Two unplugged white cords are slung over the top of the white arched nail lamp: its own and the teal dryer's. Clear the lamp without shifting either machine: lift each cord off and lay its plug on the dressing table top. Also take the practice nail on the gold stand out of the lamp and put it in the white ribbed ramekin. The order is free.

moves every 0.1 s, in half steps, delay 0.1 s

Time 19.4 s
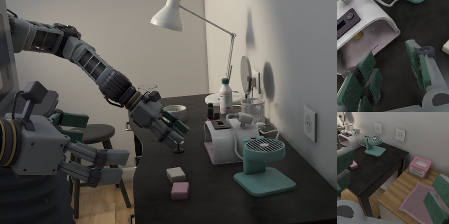C516 R469563427571532562557524422112e361607432 L497617589572568486469514406050e404552679

hold
hold
L498496499496506502500
L501494496490514503500
L502492494484522506500
L501490491479528505500
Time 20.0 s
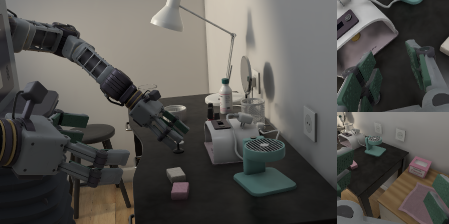C516 R469563427571532562557524422112e361607432 L497616588570568481465510407050e402551680

L501488491474528501500
L501488491471526499481
L503488490468524497500
L504488491466520493500
L505488493467514491500
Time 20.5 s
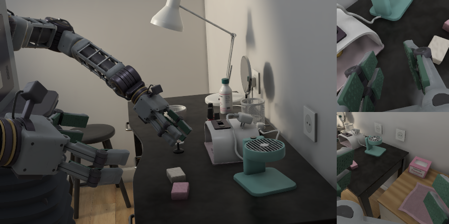C516 R469563427571532562557524422112e361607432 L498614585562561451444490418037e396546682

L502490494468508490500
L503490495468504487500
L505494496466500486500
L507492497466494483500e513508495
L504496498467490484500e506524495
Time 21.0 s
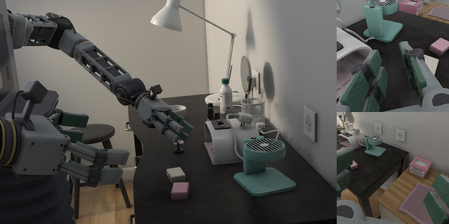C516 R469563427571532562557524422112e361607432 L500612584563537432437473427031e397543683

L506496502470484483500
L507498505474480481500
L508500506478472482500
L509502509483468483500
L509504509488466486500
